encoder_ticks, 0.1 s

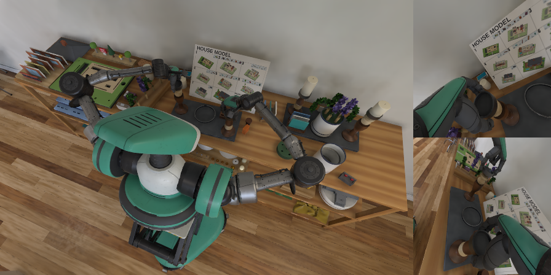R joints 127 64 -103 119 108 -57 -8, 471 -128 965, 0 -1 -100, 49 87 -1, 56, tips 15 10 124, 24 80 126, 6 81 126, -10 40 66, -21 39 59. L joints 143 54 -111 118 80 -79 74, 520 177 1016, 0 0 -100, -98 -19 0, 58, tips 15 -8 124, 23 -81 126, 6 -81 125, -10 -40 66, -22 -39 59. Torso joints 170. Base. Camera -128 -265 1815, 45 20 -87, 37 -93 -2
3495,2778,874,3396,3278,1404,1952,56,15,10,124,24,80,126,6,81,126,-10,40,66,-21,39,59,3672,2664,782,3395,2962,1152,2891,58,15,-8,124,23,-81,126,6,-81,125,-10,-40,66,-22,-39,59,170,0,0,2048

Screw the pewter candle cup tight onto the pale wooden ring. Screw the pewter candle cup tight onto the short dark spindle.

3550,2782,838,3488,3056,1388,2386,39,16,23,123,23,75,125,6,74,124,-10,40,63,-21,39,57,3638,2749,812,3391,3033,1289,2553,40,16,-17,124,23,-76,125,6,-75,124,-10,-41,64,-21,-39,58,171,0,0,2048
